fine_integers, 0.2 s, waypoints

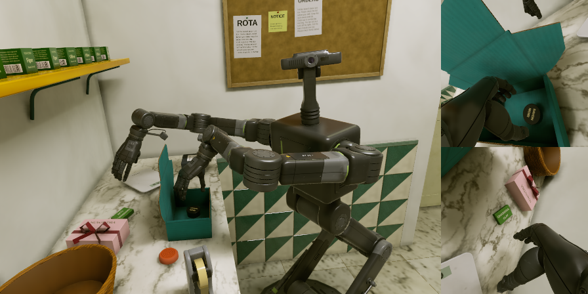R 595 -430 145, 13 -50 -85, 67 68 -30, 94, tips 15 -9 124, 21 98 127, 4 103 125, -12 103 122, -28 102 104. L 433 -178 102, 0 0 -100, -100 9 0, 72, tips 15 -3 125, 21 -90 126, 3 -90 126, -12 -86 123, -27 -90 109. Base. Camera 773 713 608, -44 -83 -34, -87 49 -7
59477,-42975,14490,9594,25878,-6358,9431,1514,-886,12402,2079,9791,12656,400,10297,12526,-1244,10258,12167,-2806,10154,10385,43258,-17780,10162,-21179,23186,41,7163,1474,-334,12452,2079,-9015,12581,346,-8978,12580,-1250,-8645,12258,-2745,-8963,10882,0,0,0

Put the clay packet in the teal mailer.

61443,-39491,12490,10784,26827,-4617,9418,1503,-809,12399,2104,10223,12507,397,10298,12528,-1246,10245,12169,-2814,10237,10322,44844,-12934,11162,-21224,23091,132,7929,1479,69,12442,2075,-9362,12585,349,-9384,12571,-1250,-9449,12200,-2745,-9463,10682,-40,-61,-4
